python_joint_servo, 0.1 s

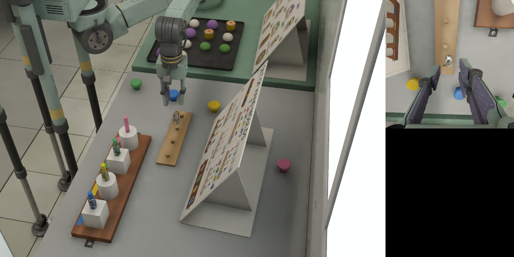R joints -42 102 71 130 69 96 -4, 533 -150 115, 0 0 -100, -100 -4 0, 34. Torso joints 605. Base. Camera 857 -1255 1081, -17 70 -69, 98 21 -2
arm.servo_j([-0.729, 1.785, 1.247, 2.268, 1.196, 1.670, -0.064])
arm.gripper.move(0.034)
torso.move(0.605)
base.move(0.000, 0.000, 0.000)

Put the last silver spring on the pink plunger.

arm.servo_j([-0.741, 1.777, 1.267, 2.280, 1.218, 1.660, -0.057])
